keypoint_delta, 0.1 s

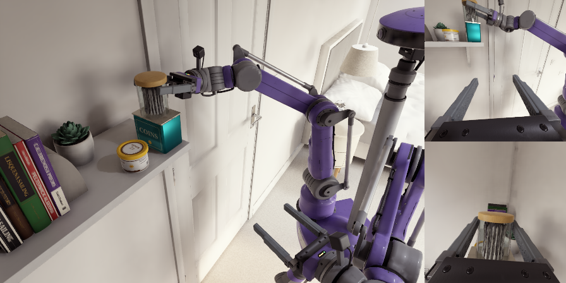R -147 257 607, -61 -23 -75, -78 0 63, 71. L 136 496 415, -54 7 84, 83 -11 54, 80. Camera 1829, 0 56 83, 100 1 0

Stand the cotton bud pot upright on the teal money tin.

R500501500507502494492502506 L500500500
